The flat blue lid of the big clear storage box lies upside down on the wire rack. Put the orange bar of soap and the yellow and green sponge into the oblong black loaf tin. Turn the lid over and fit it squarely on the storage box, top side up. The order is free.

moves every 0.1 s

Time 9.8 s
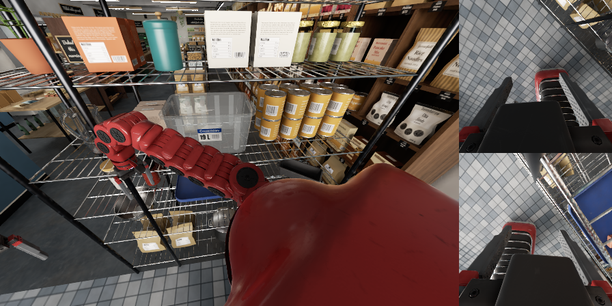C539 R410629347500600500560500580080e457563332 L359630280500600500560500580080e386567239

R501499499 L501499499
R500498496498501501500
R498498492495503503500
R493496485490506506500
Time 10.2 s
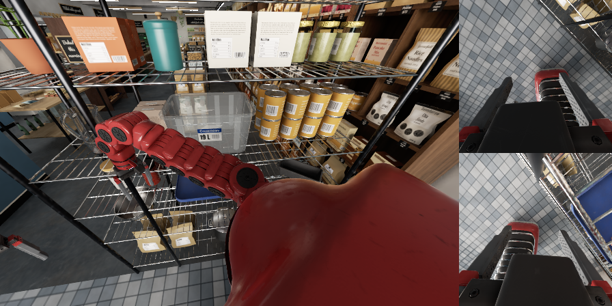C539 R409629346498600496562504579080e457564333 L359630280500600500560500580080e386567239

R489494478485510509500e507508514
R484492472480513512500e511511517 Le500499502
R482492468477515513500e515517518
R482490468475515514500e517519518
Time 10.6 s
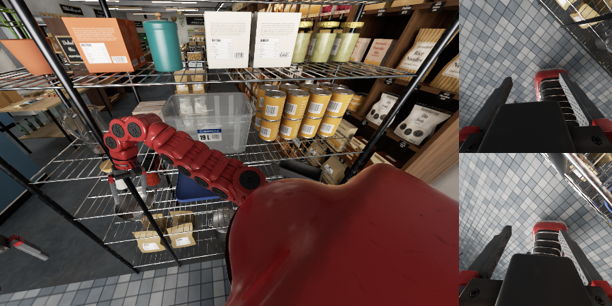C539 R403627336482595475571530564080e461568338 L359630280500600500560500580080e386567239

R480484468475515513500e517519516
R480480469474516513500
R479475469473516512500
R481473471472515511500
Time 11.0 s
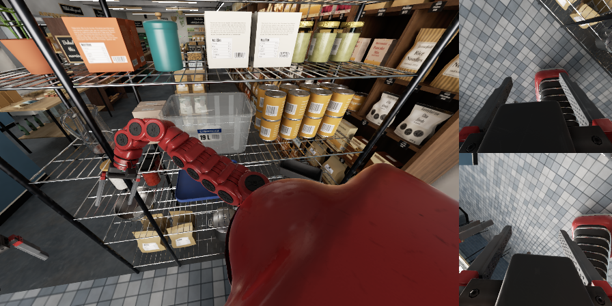C539 R397622327464582455574554540080e467576342 L359630280500600500561500580080e386567239

R482471473472514510500e511526508
R483470476472513510500
R485468478471513509500
R487466481471512509500
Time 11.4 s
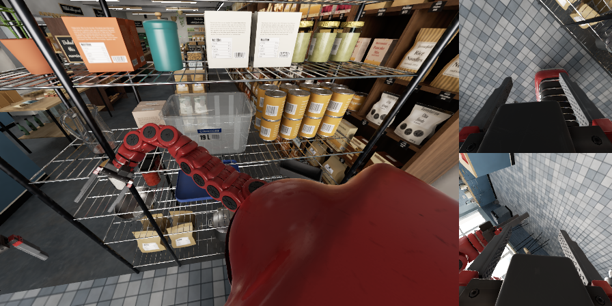C539 R390610317445555437570571502080e471585343 L359630280500600500560500580080e386567239

R489464483470511508500e502540495
R491463486470511508500e496548488
R493465490470510508500e491554482
R496467492470510507500e487554476
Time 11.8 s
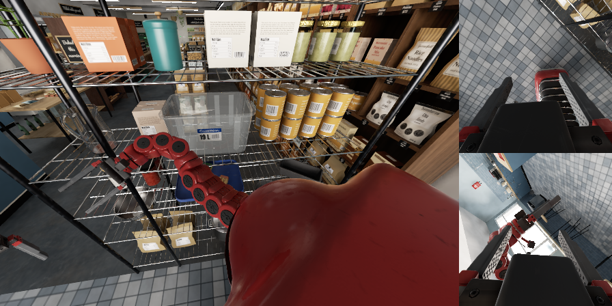C539 R386597313433525430561572467080e471600339 L359630280500600500560500580080e386567239

R499469494470509507500e487551473
R502470495469508507500e489547471
R504470498469508507500e490544470
R507471499469508507500e491539465
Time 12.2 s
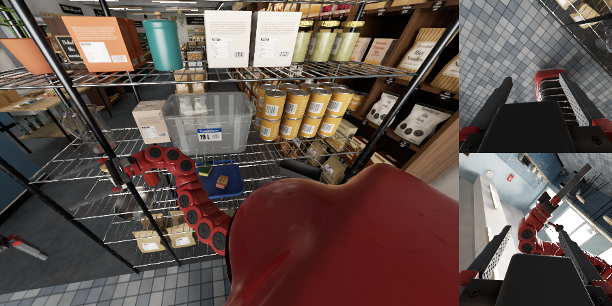C539 R386588313425497434552561439080e467617329 L359630280500600500560500580080e386567239

R509473501470508507500
R511475502470507508500
R513477504469507508500e495531458 Le498499502
R516479507469507508500e496531459
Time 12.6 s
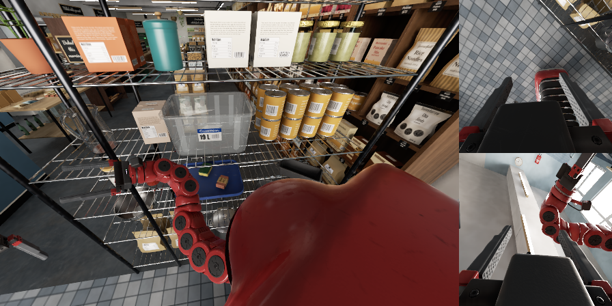C539 R390577314421465450539534414080e465627314 L358629280500600500560500580080e386566239

R517480508469507508500e497527456
R519481509470506508500e500520453
R521484510470506509500e500519452
R522488512469506509500e502520453
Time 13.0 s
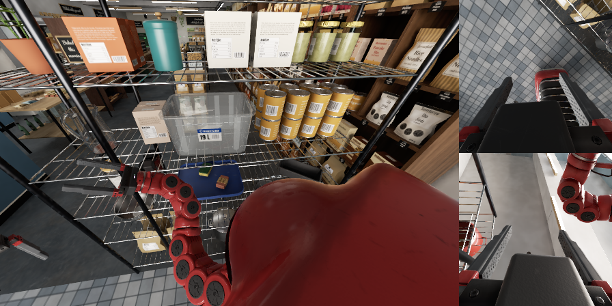C539 R396573318421446470531507405080e464636298 L359630280500600500561500580080e386566239

R523489513469506509500e503517453
R519492510476505508500
R511495505486503505500
hold
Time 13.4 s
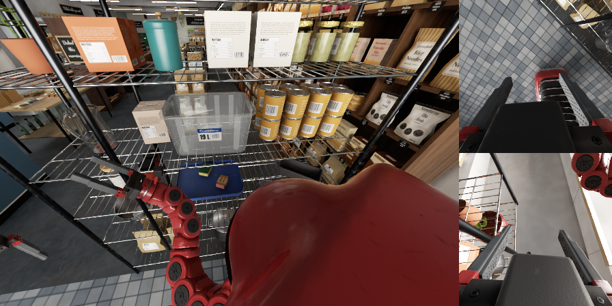C539 R403570322426433494526480405080e465641285 L358630280500600500560500580080e386566240

hold
R501499499
hold
hold
R503497498
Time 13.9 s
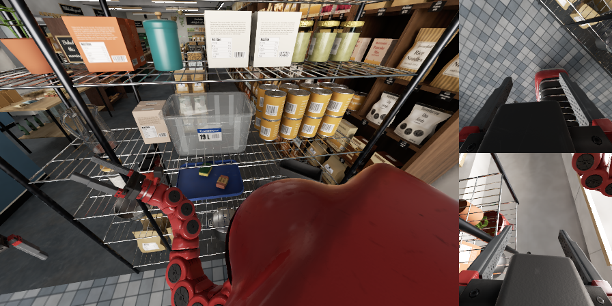C539 R403570322426433495526479406080e465641284 L358630280500600500560500580080e386566239

hold
hold
hold
R510498505490501504500
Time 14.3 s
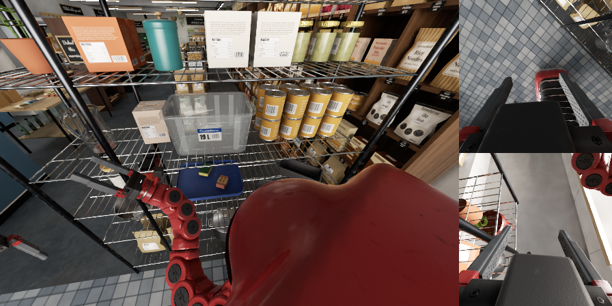C539 R403570322426433495526479406080e465640284 L358630280500600500560500580080e386566239

R519498511480503507500e506507471
R527500515472504510500e509509461
R529502517470505512500e512512461
R531505519470506513500e511507459
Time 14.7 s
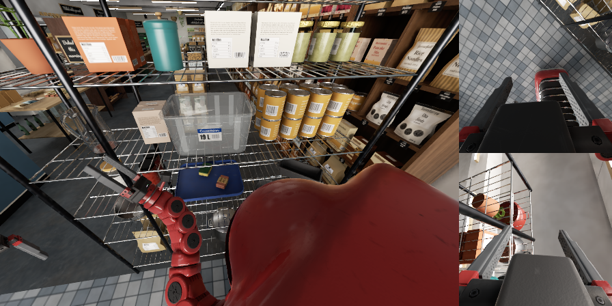C539 R409570326432428513525460412080e468643273 L359630280500600500560500580080e386566239

R531509520470506514500e511506461
R532513521471506516500e511505463
R532517521471505517500e510504467
R531522521472505517500e508499468
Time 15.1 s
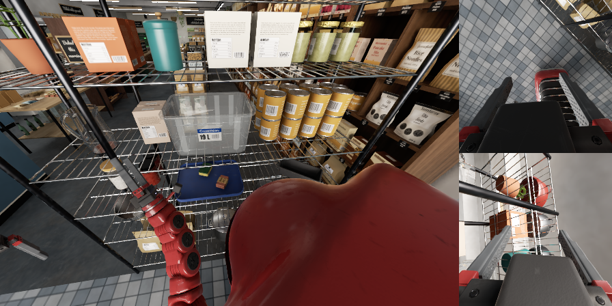C539 R421574333448428545531435431080e472645260 L358630280500600500560500580080e386566240

R531525520472505518500e504489465
R531529521473506519500e499477464
R532532522473506520500e498476468
R533534522474506520500e499483477
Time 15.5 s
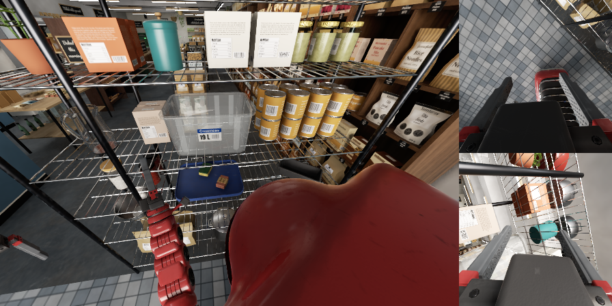C539 R432584341467437570544424452080e474641248 L358630280500600500560500580080e386566240

R532536521475506520500e499492485
R531539521476507521500e498494489
R531542522476507521500e495495494
R531544523476508522500e494495497
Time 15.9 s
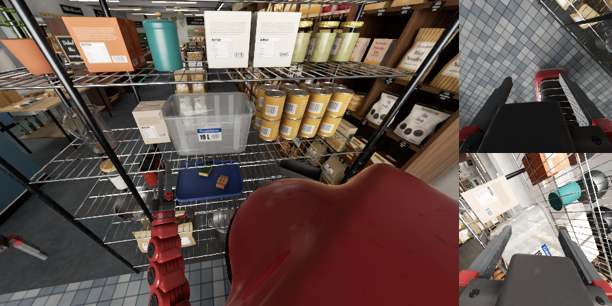C539 R442598348486454588560425471080e474639244 L358630280500600500560500580080e386566240

R531545523476508522500e492495501
R529547522476508522500e489494504
R527549523476507522500e489493507
R527550523477508522500e487492511
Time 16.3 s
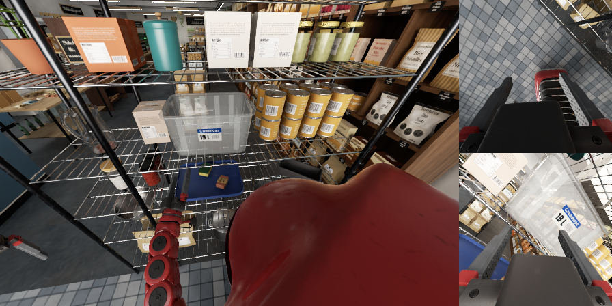C539 R452614356504479598576437484080e471638245 L358630280500600500560500580080e386566240

R527550524477509523500e485491516
R526550525478509523500e485491520
R524550525478509523500e484490525
R523550525478509523500e484490529
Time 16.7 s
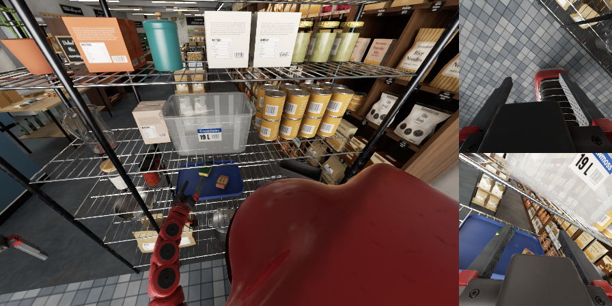C539 R460630364515504599588454489080e467636251 L358630280500600500560500580080e386566240

R523549525478509523500e485489534
R521548525478509523500e487490538
R521547524478509523500e489489542
R519545522479509522500e491491545
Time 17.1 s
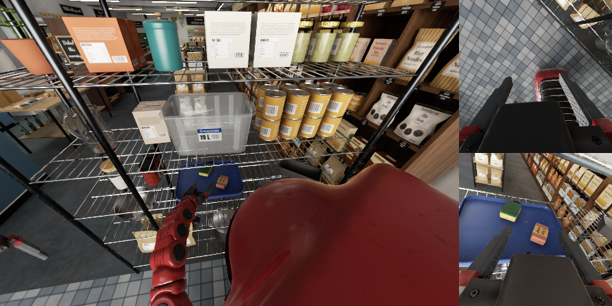C539 R469650374521538590597480486080e462633264 L358630280500600500560500580080e386567239

R516540520481509521500e495495545
R512531515485507517500e498499540
R509522511489505513500e502504531
Re502505519
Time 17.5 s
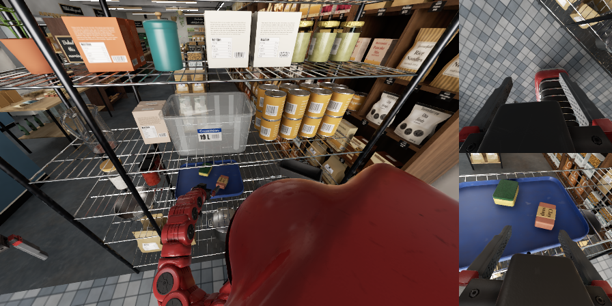C539 R473662380518558579598498479080e462632277 L358630280500600500560500580080e386566239

R503505501
R501500499499500501500
hold
hold
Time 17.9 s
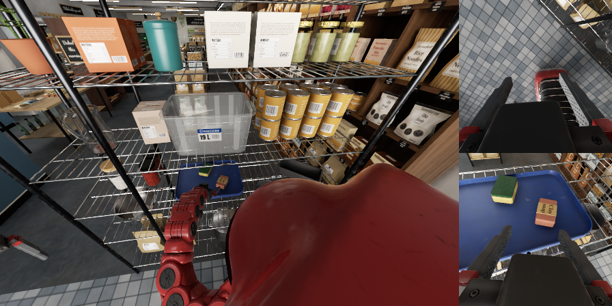C539 R474664381517561577598500478080e462633279 L358630280500600500560500580080e386567239

hold
hold
R501499500
R501499501
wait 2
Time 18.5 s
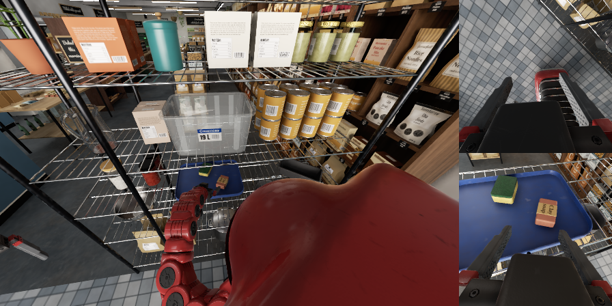C539 R474664381517561577598500478080e462633280 L358630280500600500560500580080e386567239

hold
R502501503501502500500
R504505509503504499500e504518509
R510509518506506498500
R516513525508507498500
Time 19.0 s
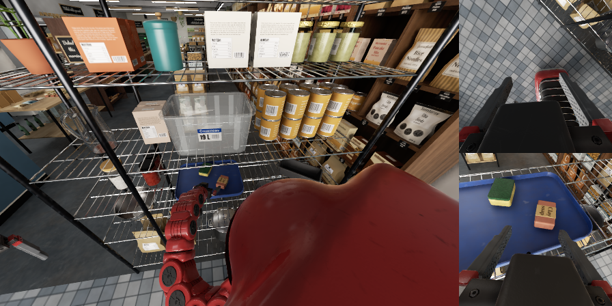C539 R475665384521558578597500474080e463638282 L358630280500600500560500580080e386566239

R521513528507506498500
R525511528506504499500
R523507522505502499500
R518505515
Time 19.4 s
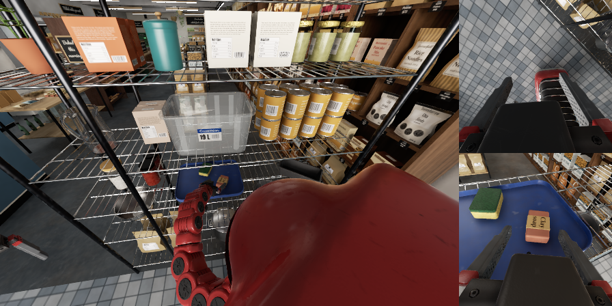C539 R481669393527552581595500468080e467645289 L358630280500600500560500580080e386566239

R511501508
hold
hold
hold
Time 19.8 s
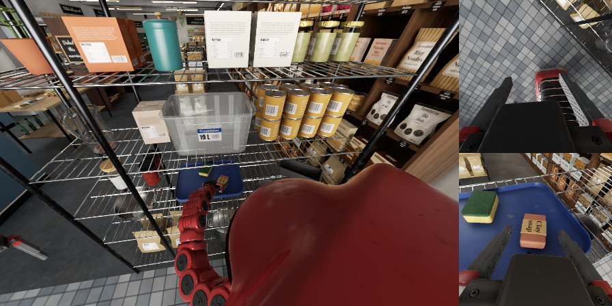C539 R485670396528551582595500468080e469645291 L358630280500600500560500580080e386566239

R501503502
R502508506501500500500
R504515512501501500500
R505520516
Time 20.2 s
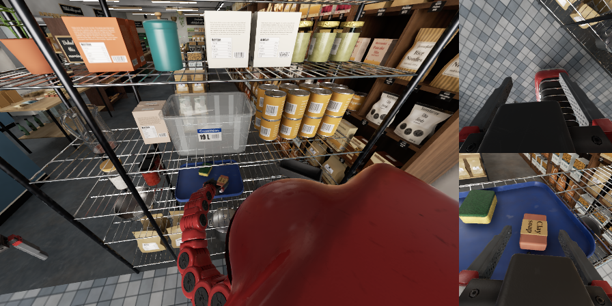C539 R486674399529550582594500467080e470647293 L358630280500600500560500580080e386566239

R506523518500501500500
R507522517
R507520516
R507516514
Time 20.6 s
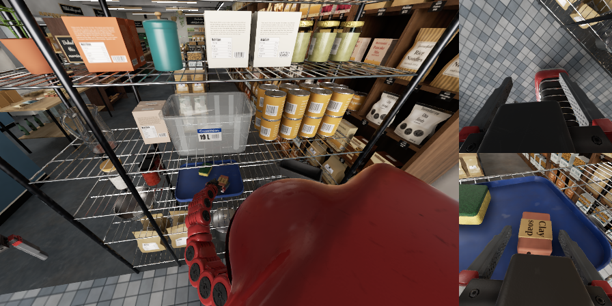C539 R488681405530549582594500466080e474652299 L358630280500600500560500580080e386566239

R506512512
R504508508
R502503504
hold
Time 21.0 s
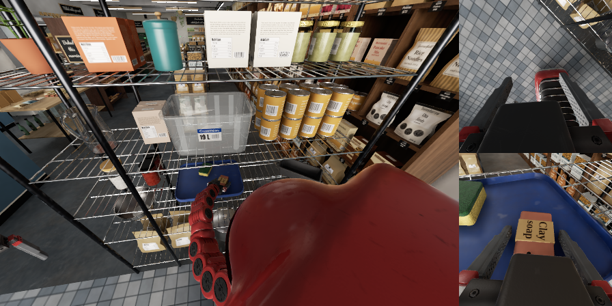C539 R489685408529550582594500466080e476654302 L358630280500600500560500580080e386566239

R501499500
R501499500500500500460
R501499500500500500460
R500498500500500500460
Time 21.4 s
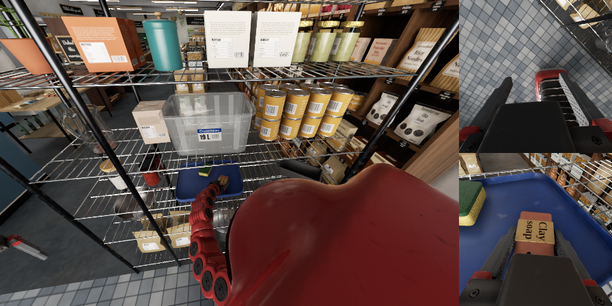C539 R489685408529550582594500466055e476654303 L358630280500600500560500580080e386566239

R500498499500500500460
R500498499500500500490
R501498499500500500490
R501498500500500500490
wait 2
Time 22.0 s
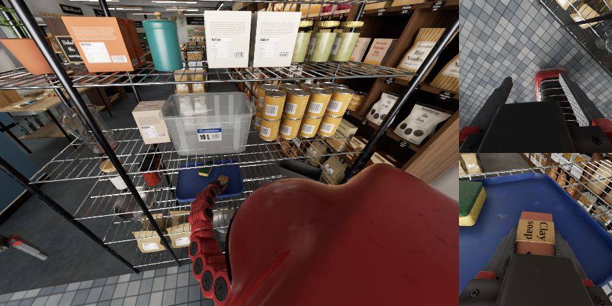C539 R489685408529550582594499466054e476653303 L358630280500600500560500580080e386566239

R501499499
hold
hold
hold
hold
R500498499
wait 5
Re496494500
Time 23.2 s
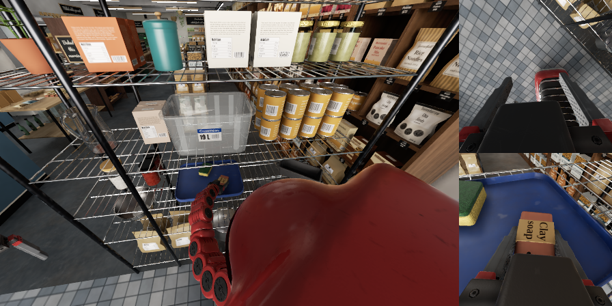C539 R489685408529550582594499466054e476653303 L358630280500600500560500580080e386566239

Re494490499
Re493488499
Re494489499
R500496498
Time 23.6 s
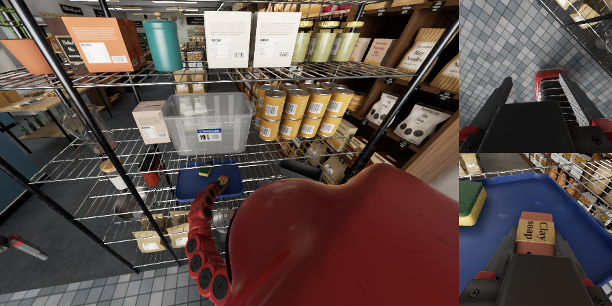C539 R489685408530550581594499466054e474650302 L358630280500600500560500580080e386567239

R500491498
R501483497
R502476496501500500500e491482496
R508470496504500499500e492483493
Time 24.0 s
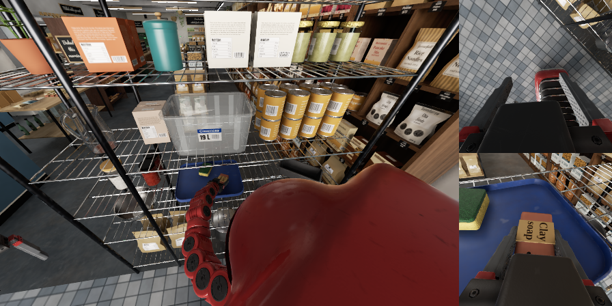C539 R489679407529549582594500467055e471646301 L358630280500600500560500580080e386566239

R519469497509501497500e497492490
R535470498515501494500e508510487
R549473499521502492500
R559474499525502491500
